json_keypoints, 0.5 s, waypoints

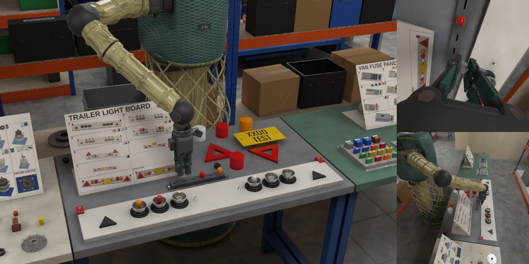R 783 -315 94, 1 0 -100, 100 -1 1, 16. Base. Camera 2149 -792 1058, -81 32 -49, 36 93 1
{"arm": {"points": [782.2, -315.6, 214.5, 765.0, -314.9, 94.4, 800.8, -315.4, 94.6]}, "base": [0.0, 0.0, 0.000]}

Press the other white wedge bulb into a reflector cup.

{"arm": {"points": [866.2, -358.3, 220.5, 853.1, -358.0, 100.4, 880.4, -358.4, 100.6]}}
